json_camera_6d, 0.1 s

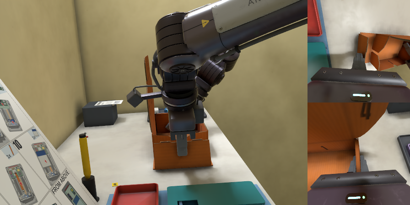R 52 73 944, -59 79 17, 3 -19 98, 9. L 61 101 646, 9 83 54, 0 -55 84, 0. Base. Camera 278, -8 -98 -19
{"right": {"position": [0.052, 0.073, 0.944], "rotation": [-0.805, -0.585, -0.092, 0.027, -0.192, 0.981], "gripper": 0.009}, "left": {"position": [0.061, 0.101, 0.646], "rotation": [-0.996, 0.075, 0.045, -0.003, -0.546, 0.838], "gripper": 0.000}, "base": [0.000, 0.000, 0.000]}

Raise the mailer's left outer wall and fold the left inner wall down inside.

{"right": {"position": [0.051, 0.076, 0.944], "rotation": [-0.794, -0.600, -0.097, 0.022, -0.188, 0.982], "gripper": 0.007}, "left": {"position": [0.063, 0.119, 0.652], "rotation": [-0.996, 0.075, 0.045, -0.003, -0.542, 0.841], "gripper": 0.000}, "base": [0.000, 0.000, 0.000]}
